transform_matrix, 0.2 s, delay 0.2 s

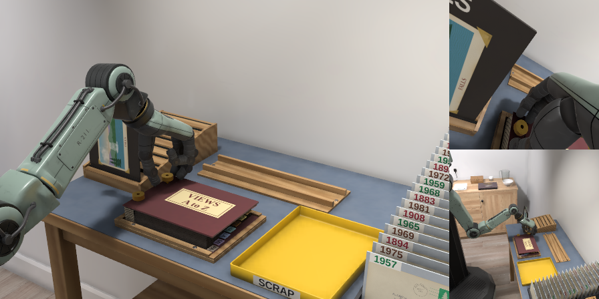R 468 405 68, 0 1 -100, 86 51 0, 36, tips 20 28 149, 31 83 150, 8 84 150, -14 49 80. Base. Camera 394 -822 666, 14 90 -41, 99 -17 -2
matrix: -0.506 0.862 -0.001 0.468 0.862 0.506 0.006 0.405 0.006 0.002 -1.000 0.068; gripper: 0.036; thumb: 0.020 0.028 0.149; index: 0.031 0.083 0.150; middle: 0.008 0.084 0.150; ring: -0.014 0.049 0.080
base: 0.000 0.000 0.000

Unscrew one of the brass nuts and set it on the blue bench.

matrix: -0.506 0.862 -0.001 0.467 0.862 0.506 0.006 0.405 0.005 0.002 -1.000 0.069; gripper: 0.024; thumb: 0.020 0.035 0.148; index: 0.031 0.075 0.149; middle: 0.008 0.077 0.150; ring: -0.013 0.049 0.080
